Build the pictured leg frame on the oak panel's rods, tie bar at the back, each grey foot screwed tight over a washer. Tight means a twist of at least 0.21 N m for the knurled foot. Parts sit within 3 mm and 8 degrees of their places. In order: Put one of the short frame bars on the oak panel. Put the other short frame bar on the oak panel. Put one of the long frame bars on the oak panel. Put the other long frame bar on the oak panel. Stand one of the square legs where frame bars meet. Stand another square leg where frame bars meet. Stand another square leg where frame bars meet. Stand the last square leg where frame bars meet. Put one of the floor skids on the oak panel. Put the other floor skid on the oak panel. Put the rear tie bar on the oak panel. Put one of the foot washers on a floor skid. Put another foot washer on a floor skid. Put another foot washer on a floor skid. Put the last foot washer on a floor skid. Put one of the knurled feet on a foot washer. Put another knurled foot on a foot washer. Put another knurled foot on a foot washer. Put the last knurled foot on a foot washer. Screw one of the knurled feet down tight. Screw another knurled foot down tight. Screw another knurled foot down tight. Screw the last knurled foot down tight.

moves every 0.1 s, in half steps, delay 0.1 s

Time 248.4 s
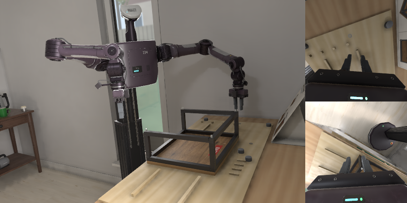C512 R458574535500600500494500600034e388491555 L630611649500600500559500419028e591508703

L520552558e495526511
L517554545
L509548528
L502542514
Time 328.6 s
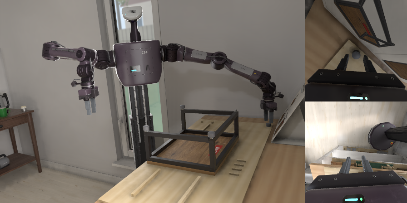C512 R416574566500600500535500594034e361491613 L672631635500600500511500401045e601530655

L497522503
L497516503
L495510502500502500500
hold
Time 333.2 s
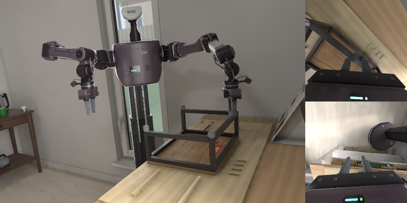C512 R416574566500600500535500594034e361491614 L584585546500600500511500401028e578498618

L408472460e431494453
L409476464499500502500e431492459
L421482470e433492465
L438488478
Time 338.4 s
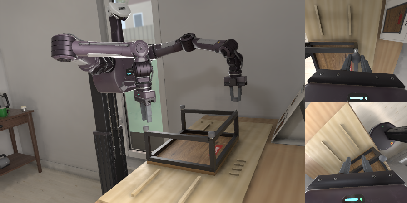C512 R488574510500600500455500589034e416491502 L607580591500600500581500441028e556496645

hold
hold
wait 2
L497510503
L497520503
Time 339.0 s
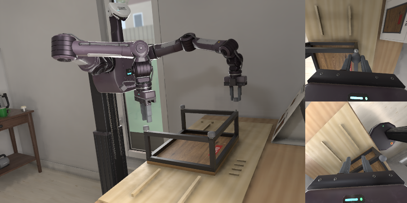C512 R488574510500600500455500589034e416491502 L607581591500600500581500441028e556497645

L497530503
L497532503
L495534502
L497532503
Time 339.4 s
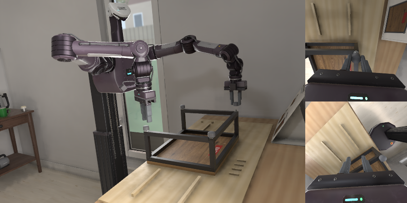C512 R488574510500600500455500589034e416491502 L607588591500600500581500441028e556501644

L497524503
L496518505
L496512505
L498508504
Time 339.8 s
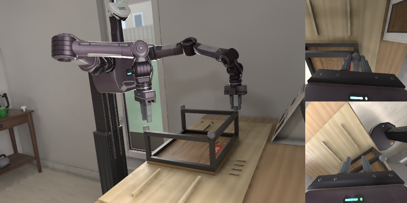C512 R488574510500600500455500589034e416491502 L607593591500600500581500442028e556503644

hold
hold
hold
L497502503500530500500
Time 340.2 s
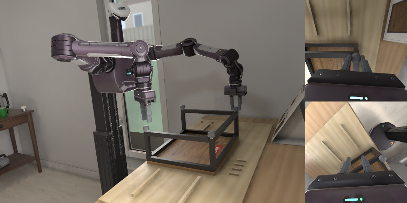C512 R488574510500600500455500589034e416491502 L607593591500600500581500442028e556504643

L497502503500562500500
L497502503500572500500
L497502503500574500500
L497502503500574500500
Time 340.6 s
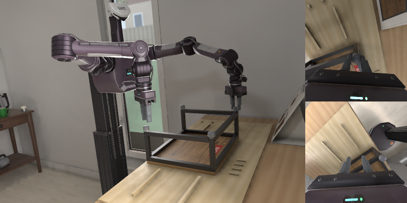C512 R488574510500600500455500589034e416491502 L607593591500600500543500410028e556501643

L497502503500570500514e499506493
L497502503500544500500
hold
hold
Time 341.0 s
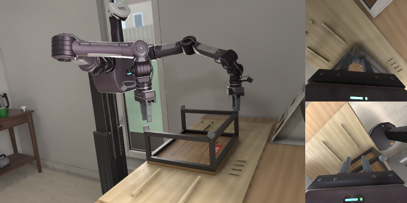C512 R488574510500600500455500589034e416491502 L607593590500600500511500401042e556501642

R501498503500498500506 L497498505498494499500
R512498503500488500500 L497498505498456499500
R526500501500474500500 L497498505500418500500
R543504498500460500500 L497500505499400502500
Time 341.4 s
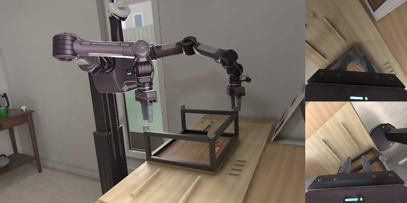C512 R491574510500600500446500584034e419490502 L607593591500600500542500409042e556503643

R555506495498448499500 L498500504499398502500
R570508492498434499500e580474508 L498500504502398501500
R581508491500422500500e593474514 L498500504502398501500e496510485
R586508491500418500500e596480520 L496500505500398500500
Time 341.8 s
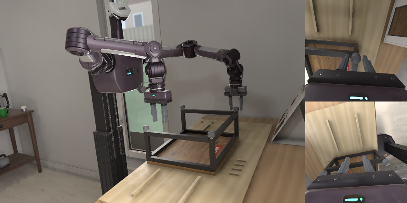C512 R506576507500600500413500549040e435485503 L607594590500600500594500466042e557506643

R586508491500418500500e595488524 L496496505500398500500e497502492
R586508491499416497500e594492530 L495498506500398500500
R584510490499416497500e590508529 L496498505500398500500e496506489
R584510490498418499500e592518534 L496500505500398500500e495502487
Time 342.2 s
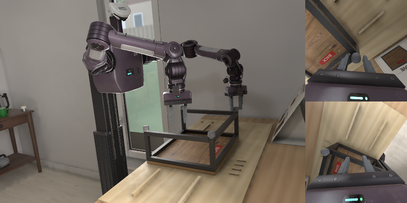C512 R525579505500600500401500487040e454484509 L607594591500600499591500542042e557506644

R584510490500418500500e592526538 L497498503500398500500e494500489
R581512491501420498500e589528546 L494498504499398502500
R574512492501426498500e583534549 L496498505499396502500e496508485
R562512494498438499500e574538550 L496500505500396500500
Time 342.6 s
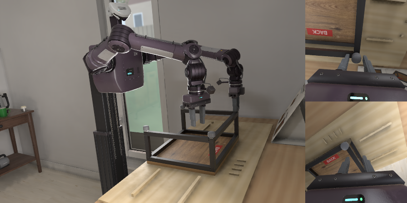C512 R544582502499600501426500433040e473489518 L607594591500600499534501594042e557506644

R548514496498452499500e563544545 L496496505500406500500
R533512495499466497500 L493498506500442500500
R519510498501470498500 L494500504500480500500
R505506498498448499500e525520522
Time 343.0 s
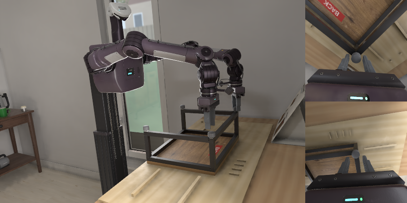C512 R553585501500600501449500414040e482495525 L608593591500600499489501599042e557508644

R497502501498422499500e513516510
R493500501500410500500e508514506
R495498502500414500500
R495498502500446500500
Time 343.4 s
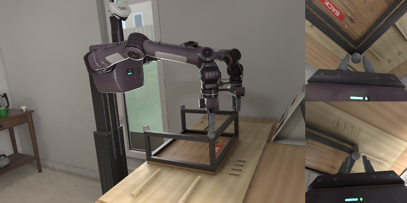C512 R553585501500600500510500400040e483495525 L607593591500600499489501599042e557508644

hold
hold
hold
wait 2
R492500503 L492498503
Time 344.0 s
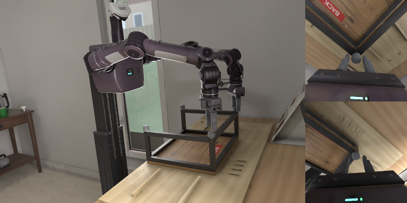C512 R553585501500600500518500402040e482495525 L607593591500600499489501599042e557508644

R490500502
hold
hold
hold
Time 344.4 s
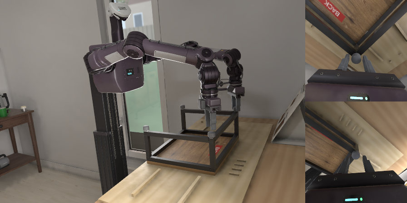C512 R552585501500600500518500402040e482494525 L607593591500600499489501599042e557508644

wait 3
R497500503500504500500
R497502503500508500500
R495502502501512498500
R495504502501516498500
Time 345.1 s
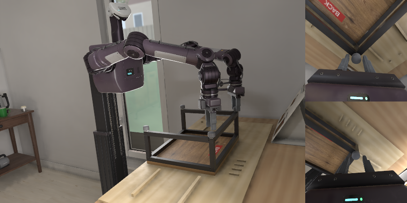C512 R553585501500600500514500401040e482495525 L607593591500600499489501599042e557508644

R495506502500518500500
R497506503500520500500
R497504503500522500500
R495506502500522500500
